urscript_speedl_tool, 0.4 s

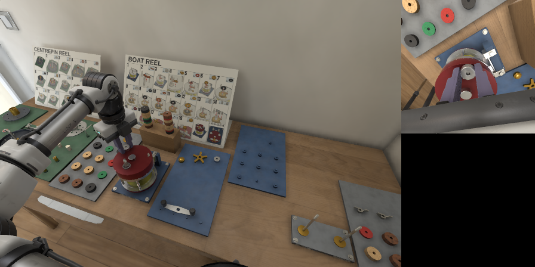R -249 465 435, 1 100 0, 57 0 82, 23. Base. Head 18 43. Camera 602, 0 68 73, 100 0 0

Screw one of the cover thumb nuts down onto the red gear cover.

speedl(in_tool([-0.001, 0.003, 0.001, -0.01, 0.02, 1.59]), a=5)
rq_move(255)
set_base([0.000, 0.000, 0.000])
set_head([0.00, 0.00])
